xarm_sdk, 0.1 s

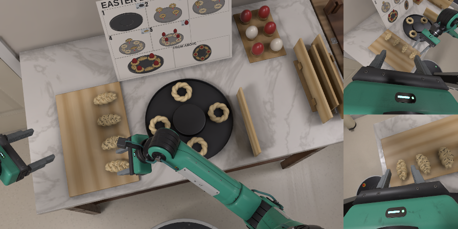R 481 2 81, 21 63 -75, 94 -33 0, 57. L 564 165 277, 22 -70 -68, -96 -29 0, 81. Base. Camera 227 -62 1149, 29 -13 -95, -43 -90 -1
right.set_servo_cartesian([481.2, 2.4, 80.9, -179.6, -41.5, 70.6])
right.set_gripper_position(441)
left.set_servo_cartesian([564.3, 164.8, 276.5, -179.6, -47.3, -73.3])
left.set_gripper_position(629)
base.move(0.0, 0.0, 0.0)

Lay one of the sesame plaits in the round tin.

right.set_servo_cartesian([481.1, 3.3, 79.6, -179.7, -41.5, 70.6])
left.set_servo_cartesian([564.0, 165.4, 276.5, -179.6, -47.3, -73.3])
base.move(0.1, 0.0, 0.0)
